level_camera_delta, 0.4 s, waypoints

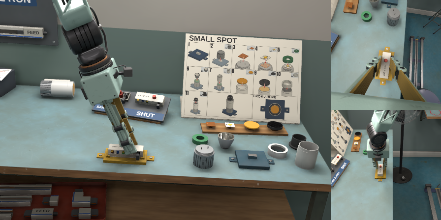R -67 636 1121, 38 92 0, -1 0 -100, 32. Camera 688, 3 42 90, 100 -6 0

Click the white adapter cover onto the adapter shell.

R500514500500500502494
